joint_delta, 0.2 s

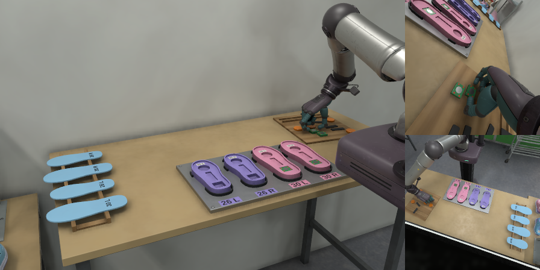R joints 5 73 -37 67 -109 -83 36, 575 -128 14, 0 0 -100, 8 100 0, 21, tips 17 21 106, 17 72 108, 6 43 74, -10 40 66, -21 39 60. Torso joints 750. Base. Camera -457 739 555, 85 -35 -40, -38 -92 -1

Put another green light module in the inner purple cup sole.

R501506502497502503498501t500500500i500500499m500500500r500500500l500500499 B500500500
